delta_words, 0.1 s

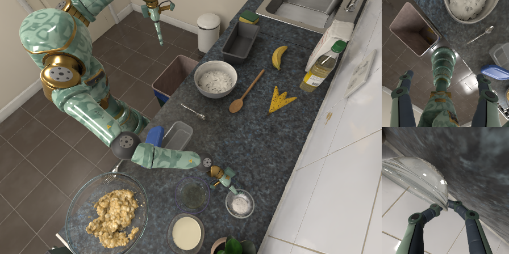R 129 678 75, 74 46 -49, 11 64 76, 0, tips 0 -4 94, 0 4 96. L -140 427 578, 0 100 0, 20 0 -98, 83, tips 0 50 96, 0 -49 97. Camera 716, -6 90 44, 100 7 0

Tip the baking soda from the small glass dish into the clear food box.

R right 1 up 14 away 4 cw 1 open 1t500522483i500468468 L right 0 tipaway 0
